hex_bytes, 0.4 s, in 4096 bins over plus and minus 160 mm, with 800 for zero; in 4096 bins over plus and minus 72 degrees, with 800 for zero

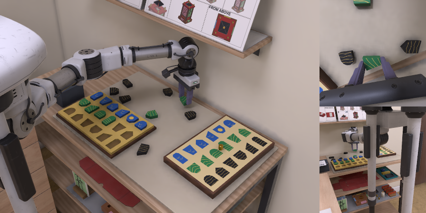R 105 874 1200, 0 100 1, -52 0 85, 41. Base. Camera 1722, 0 61 79, 100 -1 0

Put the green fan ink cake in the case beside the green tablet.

C4981074C8017FF4AEAEB800800800
